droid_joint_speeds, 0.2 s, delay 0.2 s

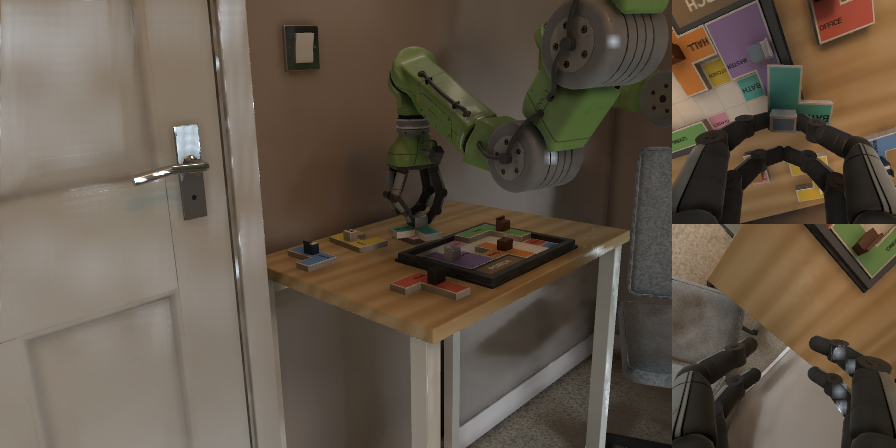R joints 16 -17 62 74 105 165 45, 447 -302 940, 0 0 -100, 72 69 0, 52, tips 19 -34 147, 18 34 146, -18 34 147, -18 -34 147. L joints -14 12 11 94 110 159 14, 494 95 884, 0 0 -100, 35 94 0, 19, tips 18 16 146, 18 -18 146, -18 -4 141, -18 5 141. Torso joints 749. Base. Camera -219 892 1162, 73 -63 -26, -66 -75 -5

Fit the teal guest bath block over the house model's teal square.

[0.00, 0.00, 0.00, 0.00, 0.00, 0.00, 0.00, 0.59, 0.000, 0.000, 0.000, 0.000, 0.000, 0.000, 0.000, 0.000, 0.000, 0.000, 0.000, 0.000, -0.10, 0.11, -0.17, 0.01, 0.11, -0.13, 0.74, 0.97, 0.000, 0.000, 0.000, 0.000, 0.000, 0.000, 0.000, 0.000, 0.000, 0.000, 0.000, 0.000, 0.000, 0.000, 0.000, 0.00]
